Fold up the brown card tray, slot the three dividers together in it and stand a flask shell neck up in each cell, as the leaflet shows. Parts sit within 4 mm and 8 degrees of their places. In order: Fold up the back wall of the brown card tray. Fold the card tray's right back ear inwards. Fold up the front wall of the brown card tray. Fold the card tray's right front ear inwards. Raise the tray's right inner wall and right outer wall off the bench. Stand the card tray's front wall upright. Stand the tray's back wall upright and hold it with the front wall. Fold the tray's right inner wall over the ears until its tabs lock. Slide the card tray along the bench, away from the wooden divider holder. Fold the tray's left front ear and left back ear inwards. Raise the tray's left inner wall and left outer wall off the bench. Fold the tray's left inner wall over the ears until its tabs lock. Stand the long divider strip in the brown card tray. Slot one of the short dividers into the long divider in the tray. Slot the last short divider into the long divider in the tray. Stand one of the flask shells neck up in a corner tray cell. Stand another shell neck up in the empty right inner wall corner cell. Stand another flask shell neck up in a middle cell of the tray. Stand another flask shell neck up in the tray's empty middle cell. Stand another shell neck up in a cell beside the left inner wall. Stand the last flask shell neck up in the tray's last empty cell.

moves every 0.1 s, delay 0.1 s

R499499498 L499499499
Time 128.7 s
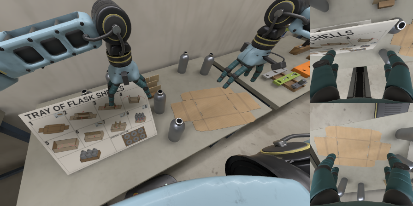C552 R577577341500600500404500471112t519434631i519566631m481566631r481434631e612531274 L472577320500600500596500529112t519566631i519434631m481434631r481566631e408533280

L499490499
L499475498
L500471498
L500478498
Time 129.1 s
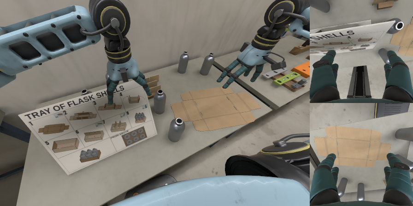C552 R577577341500600500404500471112t519434631i519566631m481566631r481434631e612531274 L472573320500600500596500529112t519566631i519434631m481434631r481566631e408532279

hold
hold
hold
hold
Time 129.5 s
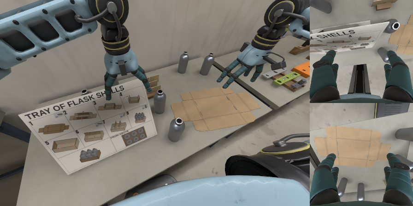C552 R577577341500600500404500471112t519434631i519566631m481566631r481434631e612531274 L472569320500600500596500529112t519566631i519434631m481434631r481566631e409530279

L499499498
hold
L499499497
L498499497
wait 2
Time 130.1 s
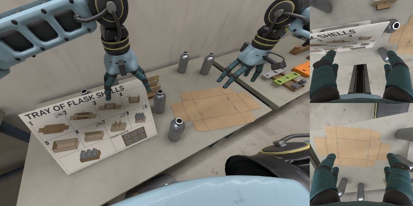C552 R577577341500600500404500471112t519434631i519566631m481566631r481434631e612531274 L472569319500600500596500529112t519566631i519434631m481434631r481566631e409530279

hold
hold
B501498500
B503492499
B505483498
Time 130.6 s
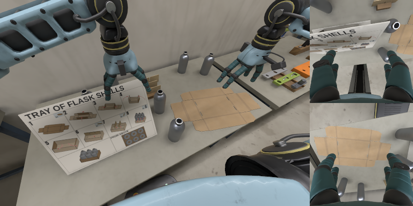C552 R577577341500600500404500471112t519434631i519566631m481566631r481434631e612531274 L472568319500600500596500529112t519566631i519434631m481434631r481566631e409530279

R502501500 B508473497
B511464497
B514456496
B516450495
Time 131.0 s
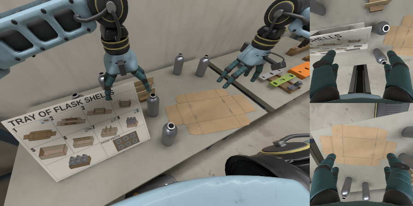C552 R577577342500600500404500471112t519434631i519566631m481566631r481434631e610531273 L472568320500600500596500529112t519566631i519434631m481434631r481566631e408530278

B517445494
B518441494
L500499498 B519438494
B519437493
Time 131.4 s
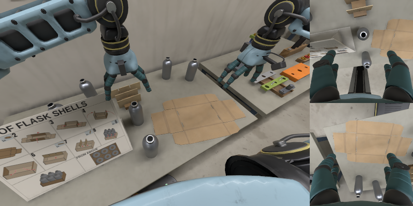C552 R577577341500600500404500471112t519434631i519566631m481566631r481434631e609531272 L472569319500600500596500529112t519566631i519434631m481434631r481566631e406530277

B519438493
B518440494
B517444495
B516449495
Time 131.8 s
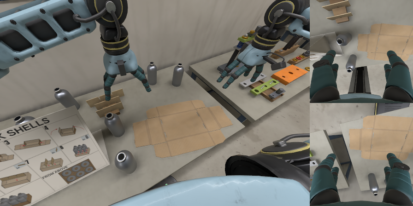C552 R576577341500600500404500471112t519434631i519566631m481566631r481434631e609531272 L472568319500600500596501529112t519566631i519434631m481434631r481566631e406530277

B514455495
B512463496
B509471497
B506481498
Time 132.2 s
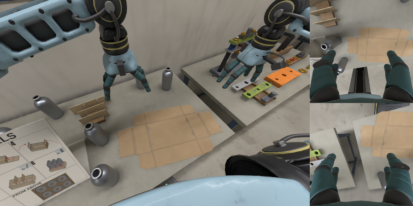C552 R576577341500600500404500471112t519434631i519566631m481566631r481434631e610531273 L471568319499600500596501529112t519566631i519434631m481434631r481566631e406530277

B503490499
hold
hold
hold
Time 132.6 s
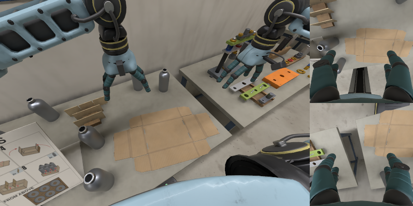C552 R576577341500600500404500471112t519434631i519566631m481566631r481434631e612531274 L471568319500600500596500529112t519566631i519434631m481434631r481566631e408530278

hold
hold
hold
hold
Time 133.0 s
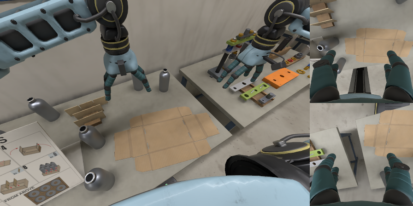C552 R577577341500600500404500471112t519434631i519566631m481566631r481434631e612531274 L472568319500600500596501529112t519566631i519434631m481434631r481566631e409530279

hold
hold
hold
hold
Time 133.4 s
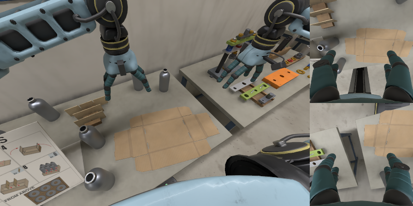C552 R577577341500600500404500471112t519434631i519566631m481566631r481434631e612531274 L472568319500600500596500529112t519566631i519434631m481434631r481566631e409530279

hold
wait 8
R499500498
R500503498500500501500
R500508498499500504500
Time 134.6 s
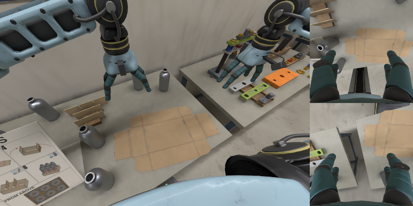C552 R577577341500600500404500471112t519434631i519566631m481566631r481434631e612531274 L472568319500600500596500529112t519566631i519434631m481434631r481566631e409530279

R499514498499500507500e504514500
R497520498498499509500e506521500
R492527499498498511500e506527502
R485532500497496513500e505533506
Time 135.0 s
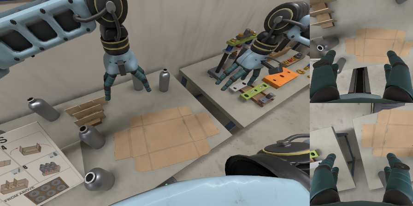C552 R576582341492600498405492471112t519434631i519566631m481566631r481434631e613535273 L472568319500600500596500529112t519566631i519434631m481434631r481566631e409530279

R476536501497493515500e503536510
R465538502497490516500e500537516
R455538503497487515500e495536522
R446536503497484514500e490533528 Le501500500
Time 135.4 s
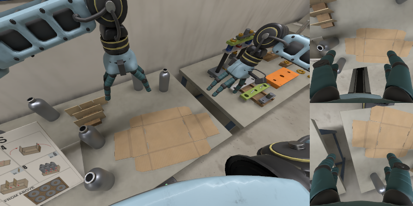C552 R568593342476597493410475464112t519434631i519566631m481566631r481434631e614545276 L472568319500600500596500529112t519566631i519434631m481434631r481566631e409530279

R439532502498481512500e486527533 Le501501501
R436527502500479509500e482518537
R437522500502477505500e478508539
R443517499503477501500e476499539
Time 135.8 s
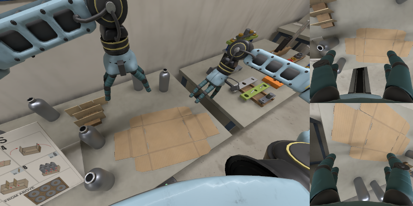C552 R549604343466593484423463447112t519434631i519566631m481566631r481434631e610555286 L472569319500600500596500529112t519566631i519434631m481434631r481566631e409530279

R451514499504478498500e476491537
R461510500505480495500e475483532 Le501502500
R473508501506482493500e477478527 Le501501500
R483505502506485492500e479477522
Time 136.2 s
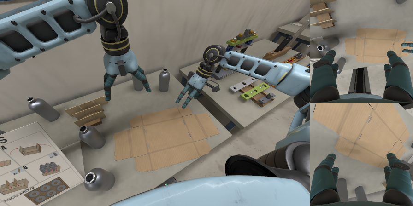C552 R533609343473594480438467429112t519434631i519566631m481566631r481434631e603553297 L472569319500600500596500529112t519566631i519434631m481434631r481566631e409530279

R491503503505488492500e483478516
R496502503505491492500e485478512
R499501503504494493500e488482509
R500500502503496495500
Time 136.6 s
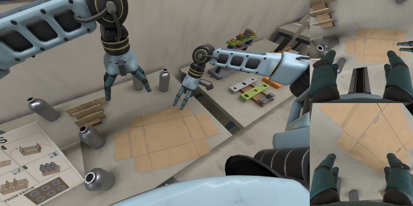C552 R530611344484597483446477419112t519434631i519566631m481566631r481434631e597546303 L472568319500600500596500529112t519566631i519434631m481434631r481566631e409530279

hold
hold
R500499499
hold
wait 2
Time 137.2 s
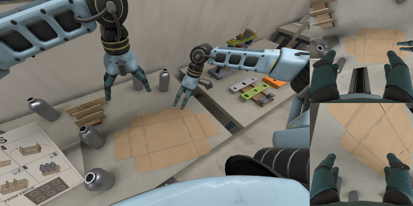C552 R531611345488598484447480417112t519434631i519566631m481566631r481434631e595543305 L472569319500600500596500529112t519566631i519434631m481434631r481566631e409530279

hold
R499499498
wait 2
R496501498500498500500t500511500i500490500m500490500r500510500 L505513496t500489500i500511500m500511500r500489500
R492503498500497500500t500512500i500488500m500488500r500512500 L511529494t500488500i500512500m500512500r500488500
R488507499499495501500t500511500i500489500m500489500r500511500 L518547491500501500500t500489500i500511500m500511500r500489500
R486509500499494501500t500511499i500490499m500490499r500510499 L522558490t500498500i500505501m500505501r500495501
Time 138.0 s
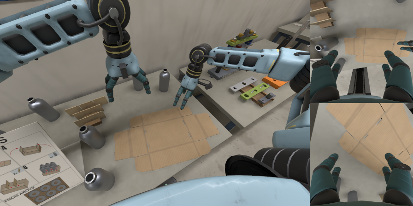C552 R530611345488598484448480417100t519443632i519559632m481559632r481441632e594543305 L473572319500600500596501529100t519557632i519441632m481441632r481559632e409531280

R485510501499493501500t500511499i500489500m500489500r500511500 L525564489500502500500t500485501i500523501m500523501r500477501
R484510500499493501500t500511493i500489496m500489496r500511496 L526567488t500495501i500507501m500507501r500493501
R484510500499493501500t500514485i500488489m500488489r500512489 L526567487500502500500t500483500i500526499m500526499r500474499
R484510500499494501500t500516483i500485484m500485484r500515484 L526568487t500506499i500491498m500491498r500509498
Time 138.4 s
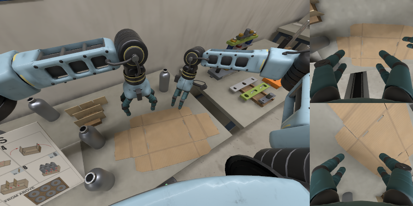C552 R525615345488598481455478414074t519456630i519546631m481546631r481454631e590544308 L481592316499600499596501527073t519546632i519457633m481457633r481543633e413539283

R484511500499493501500t500513486i500485484m500485484r500515484 L526568488500502500500
R484511500499493501500t500509491i500488488m500488488r500512488 L526566488
R483511500499493501500t500507495i500491491m500491491r500509491 L523558490501501500500
R483510499498493501500t500503498i500493495m500493495r500507495 L518546491501501500500
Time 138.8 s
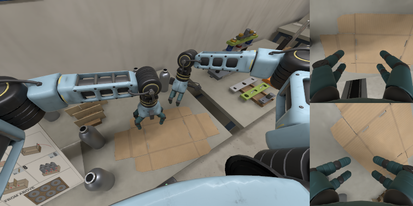C552 R520618345489597479462476411040t519473611i519529614m481529614r481471614e586545312 L490614312498600498597502526083t519551632i519451632m481451632r481549632e419549286

R483510499498494501500t500502499i500498497m500498497r500502497 L511529494i500499500m500499500r500501500
R484510499498494501500i500501500m500501500r500499500
R484510500499493501500t500501500i500499500m500499500r500501500
R484511500499493501500 L500501499
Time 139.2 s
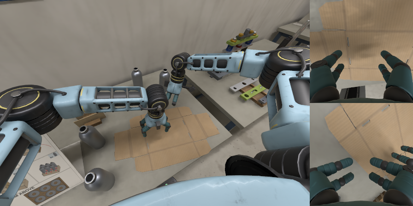C552 R515622345489596476469473409031t519477609i519524609m481524609r481476609e580547315 L494626310498600499597503525087t519552631i519448631m481448631r481552631e424555287

R484510500499493501500
R484511500499493501500
R484510500499493501500
R484510500499493501500
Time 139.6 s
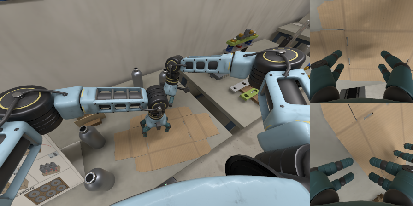C552 R510626346490596473477471407029t519477609i519523610m481523610r481477610e574549318 L495626310498600499597502525087t519552631i519448631m481448631r481552631e424555287

R484510500499493501500
R483511500499493501500
R484511500499494501500
R484511500499494501500
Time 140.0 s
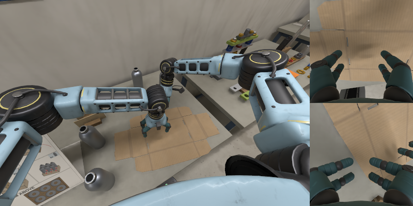C552 R505629346492595470484470406029t519477609i519523610m481523610r481477610e568551320 L495626310498600499597502525087t519552631i519448631m481448631r481552631e425555287

R486509500499495500500
R488507499499495500500e481503504
hold
hold
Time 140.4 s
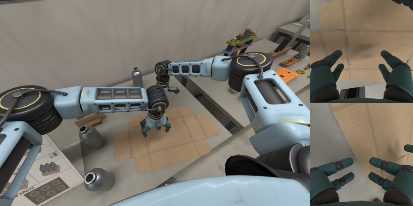C552 R501632346493595468491468406029t519477609i519523610m481523610r481477610e562554321 L495626310498600499597502525087t519552631i519448631m481448631r481552631e425555287

hold
hold
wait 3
L499500500
hold
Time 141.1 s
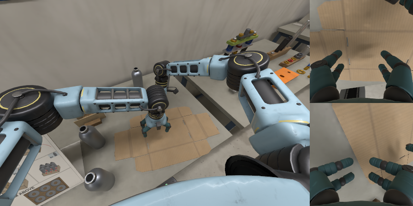C552 R500633346494595468492468406029t519477609i519523610m481523610r481477610e561553321 L495626310498600499597502525087t519552631i519448631m481448631r481552631e425555287

hold
hold
R499507499 L500510498
R500515499 L500520497
R500522498 L500530496
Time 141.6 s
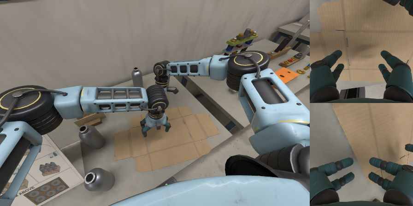C552 R500634346494595468492468406029t519477609i519523610m481523610r481477610e561554322 L495628310498600499597502525087t519552631i519448631m481448631r481552631e425557287

R500523498 L500532496
R500521498 L500528497
R500517498 L499523497
R500513499 L499518498
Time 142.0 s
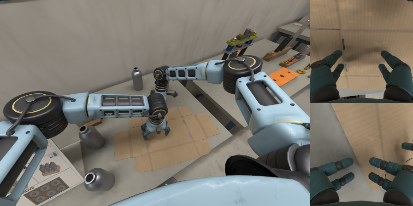C552 R500640346494594468492467406029t519477609i519523610m481523610r481477610e559557321 L495636310498600499597502525087t519552631i519448631m481448631r481552631e426560287

R499510499 L499516498
L499512499
hold
hold
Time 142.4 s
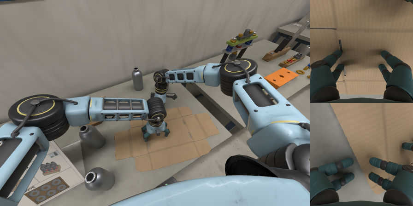C552 R500644347494595468492468406029t519478609i519523610m481523610r481477609e558559322 L495640310500600500597500525087t519552631i519448631m481448631r481552631e426562288

Rt500499501
hold
Rt500498501r500499500
R502501498t500498502
R504501494
R505500491t500497502
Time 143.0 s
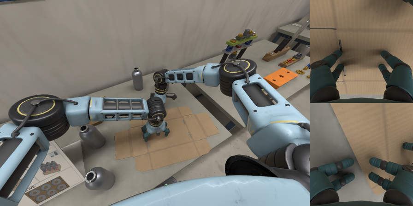C552 R500644347494595469492468406028t519479608i519523610m481523610r481478609e558559323 L495640311500600500597500525087t519551631i519448631m481448631r481552631e426562288

R505501489
R504500491498500499500t500497502
R502499494496499495500
R504498495494495489500 Lr500500501
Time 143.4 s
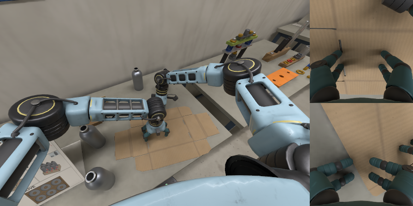C552 R501644344494595469492468405031t519476609i519523610m481523610r481477609e561558322 L495640311500600500597500525087t519551631i519448631m481448631r481552631e426562288

R506497495495488483500t500501501 Lm500501501
R508496495498480482500
R508497496500473486500t500504499
R508498498500468493500
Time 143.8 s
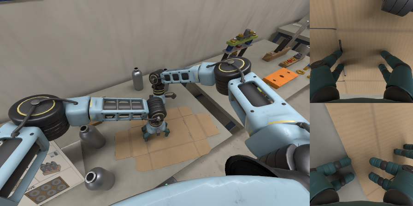C552 R503643343511593465497465406034t519473611i519523610m481523610r481477609e553558323 L495640310500600500597500525087t518552631i519448631m481448631r481552631e426562287

R507499502498465501500t500505498 L499511499500500502500
R506499504494468507500t500501499i500497498m500497498r500503499 Li500501501
R504500504490475512500t500501499i500500499m500500499r500502500
R503499503487483514500
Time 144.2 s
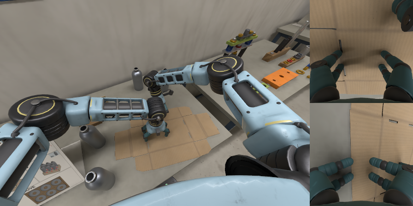C552 R505642343526592471530464412029t519477610i519522609m481522609r481475609e549558323 L495640310500600500597500525087t519552631i519448631m481448631r481552631e426562288

R503499502485487514500r500504499
R502497501482490517500 Li500501500
R501496500477492521500r500506498
R500494497476501523500r500507497
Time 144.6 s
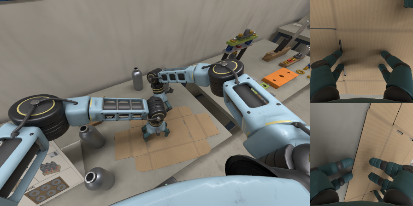C552 R506642344517590460550457425029t519478609i519523609m481523609r481474611e550561322 L495640310500600500597500525087t518551631i519448631m481448631r481552631e426562287

R499494493481514521500r500508497
R497494489487527517500
R497495488492535512500
R495496490494540507500r500499500
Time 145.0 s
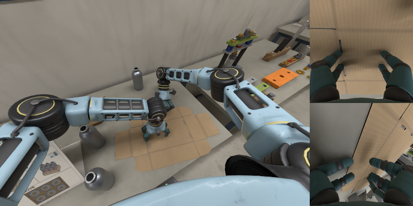C552 R505640343493580441553453429029t519478609i519523609m481523609r481479609e555566321 L495640310500600500597500525087t519552631i519448631m481448631r481552631e426562287

R494497492496542503500e550495489 Lm500501500
R494498495497541501500r500497501
R495497500497538502500
R497498504498535504500
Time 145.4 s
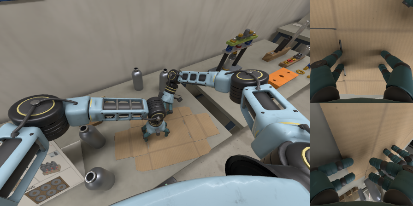C552 R502639340460577450516452414029t519478609i519523609m481523609r481478609e574565318 L495640311500600500597500525087t519552631i519448631m481448631r481552631e426562288

R498498507499533505500 Lr500499500
R502498507498528500500
R506497505496520491500
R509497505493512483500
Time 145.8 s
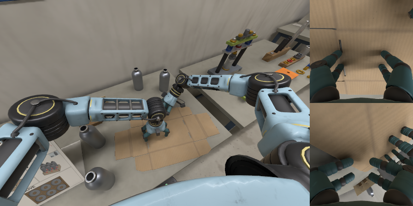C552 R501639342444575464490451413029t519478609i519523609m481523609r481478609e581565314 L495640311500600500597500525087t518551631i519448631m481448631r481552631e426562288

R510497504490507477500 L499510499m500502501
R514494499494498477500
R522488490502485479500 Li500502501r500499501
R523486486507479485500 Lt501501500
